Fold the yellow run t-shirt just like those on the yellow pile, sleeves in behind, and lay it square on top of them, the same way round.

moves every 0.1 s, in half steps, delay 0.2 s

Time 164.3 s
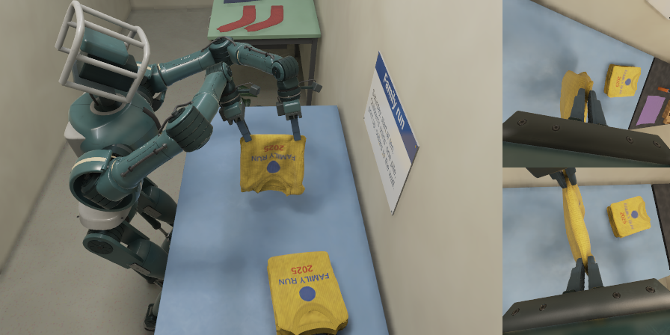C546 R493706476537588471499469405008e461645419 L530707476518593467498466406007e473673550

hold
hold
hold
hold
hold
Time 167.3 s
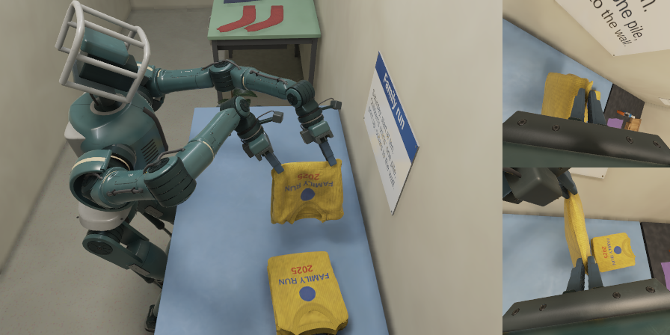C546 R516703438555580479511467406008e454650382 L553703443544577454512444418007e475676518

R511498482500496498500 L512498485497496497500
R510498486500498498500 L510498486
R504498491 L504498491499498498500
hold
hold
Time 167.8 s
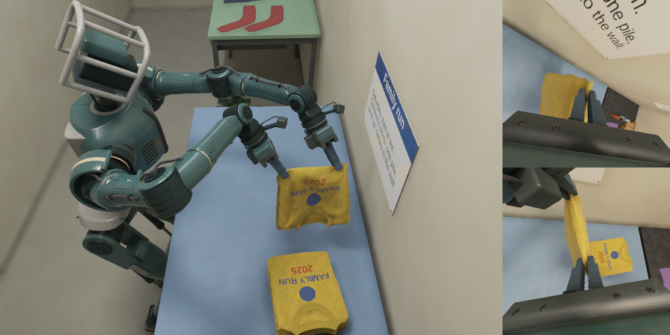C546 R519702433558579480512467406008e452652378 L556703439547575453513442420007e473677511

L501500502
R500500500
hold
L502500500
hold
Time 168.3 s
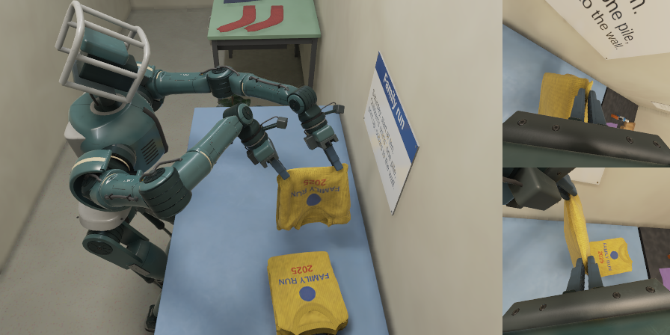C546 R519702433558579480512467406008e452652378 L556703439547574453513441420007e473677512

hold
hold
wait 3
B500497500
B500492500
B500487499
